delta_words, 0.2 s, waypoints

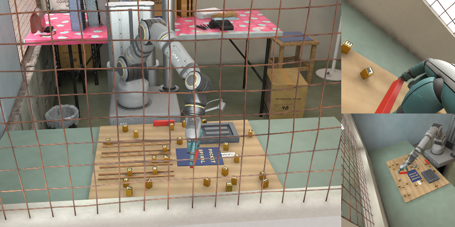R 63 661 1027, 0 100 -2, -26 -2 -97, 53, tips 13 -5 105, 13 83 106, 5 38 53. Base. Camera 743, 0 45 89, 100 1 0

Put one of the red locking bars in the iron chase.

R right 14 up 1 away 71 tipnear 1 ccw 6 close 15t501514502i500488502m500500500 B500500500
